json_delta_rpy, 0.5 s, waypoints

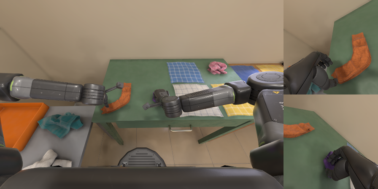R 414 -92 899, 20 2 -98, 98 9 20, 20, tips 15 29 124, 21 64 125, 4 65 125, -13 65 121, -28 67 109. L 381 207 943, 0 0 -100, -86 -50 0, 48, tips 15 -16 124, 21 -78 126, 4 -79 125, -13 -79 122, -27 -81 109. Base. Head 0 52. Camera 75 0 1414, 60 0 -80, 0 -100 0

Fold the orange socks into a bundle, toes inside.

{"right": {"position": {"x": 5.5, "y": -22.2, "z": 51.8}, "rotation": {"roll": -0.6, "pitch": 4.3, "yaw": -0.5}, "thumb": {"thumb_x": 0.0, "thumb_y": 0.1, "thumb_z": 0.0}, "index": {"index_x": 0.0, "index_y": 0.1, "index_z": 0.0}, "middle": {"middle_x": -0.2, "middle_y": 0.0, "middle_z": -0.6}, "ring": {"ring_x": 0.0, "ring_y": 0.2, "ring_z": 0.0}, "little": {"little_x": 0.1, "little_y": 0.1, "little_z": 0.0}}, "left": {"position": {"x": 0.0, "y": 0.0, "z": 0.1}, "rotation": {"roll": 0.1, "pitch": 0.0, "yaw": 0.0}, "thumb": {"thumb_x": 0.1, "thumb_y": 0.5, "thumb_z": 0.0}, "index": {"index_x": 0.0, "index_y": -0.1, "index_z": 0.0}, "middle": {"middle_x": 0.0, "middle_y": -0.1, "middle_z": -0.1}, "ring": {"ring_x": 0.0, "ring_y": -0.1, "ring_z": 0.0}, "little": {"little_x": 0.0, "little_y": 0.3, "little_z": 0.0}}, "base": {"forward": -0.2, "left": 0.0, "turn_left": 0.0}}
